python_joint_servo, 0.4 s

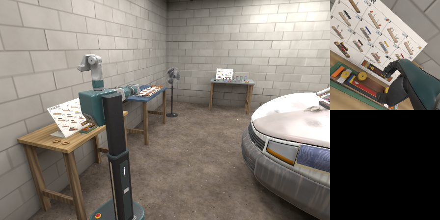R joints 78 68 -86 109 66 -49 31, 556 -228 162, 1 4 -100, 95 31 2, 46, tips 15 16 124, 23 77 126, 6 77 125, -10 40 66, -21 39 59. Torso joints 781. Base. Camera -1042 672 768, 57 -75 -33, -79 -61 0
arm.servo_j([1.357, 1.184, -1.509, 1.899, 1.151, -0.855, 0.536])
arm.gripper.move(0.046)
arm.move_thumb(0.015, 0.016, 0.124)
arm.move_index(0.023, 0.077, 0.126)
arm.move_middle(0.006, 0.077, 0.125)
arm.move_ring(-0.010, 0.040, 0.066)
arm.move_little(-0.021, 0.039, 0.059)
torso.move(0.781)
base.move(0.000, 0.000, 0.000)

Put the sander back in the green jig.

arm.servo_j([1.431, 1.306, -1.451, 2.044, 1.240, -0.991, 0.504])
